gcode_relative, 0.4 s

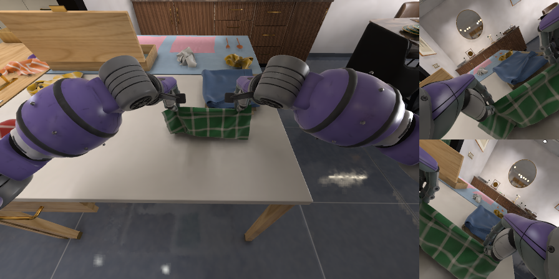R 574 -91 934, 23 5 -97, 97 5 23, 0, tips 15 43 122, 22 55 125, 4 54 124, -12 51 121. L 573 106 933, 23 -5 -97, -97 5 -23, 0, tips 17 -44 122, 22 -58 125, 4 -56 124, -12 -54 122. Base. Head 0 50. Camera 180 0 1249, 64 0 -77, 0 -100 0

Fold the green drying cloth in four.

T1 G91 G1 X-22.1 Y-0.2 Z-22.9 A0.1 B-0.6 C0.5 S0.0
T2 G91 G1 X-23.3 Y-0.1 Z-22.8
